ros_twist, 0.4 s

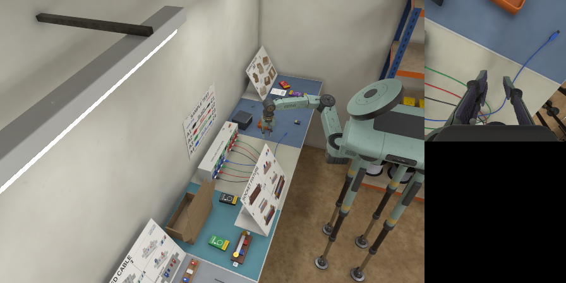R 675 -146 100, 1 0 -100, -90 -44 -1, 32. Base. Camera 287 1304 1517, 35 -62 -70, -90 -42 -8

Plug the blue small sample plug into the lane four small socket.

twist: {linear: {x: -0.118, y: -0.194, z: -0.003}, angular: {x: -0.01, y: 0.02, z: -0.79}}
gripper: {position: 0.032}
cmd_vel: {linear: {x: 0.000, y: 0.000}, angular: {z: 0.000}}
